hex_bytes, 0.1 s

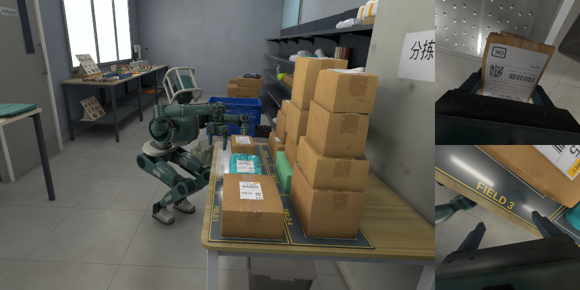R 12 527 1465, -3 100 -2, 69 1 -72, 100. L 186 928 1847, 0 100 0, 0 0 -100, 87. Base. Camera 1307, 1 34 94, 100 -3 0

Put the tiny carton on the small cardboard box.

8008008008008008001758008008008008008004367CF86B7E4
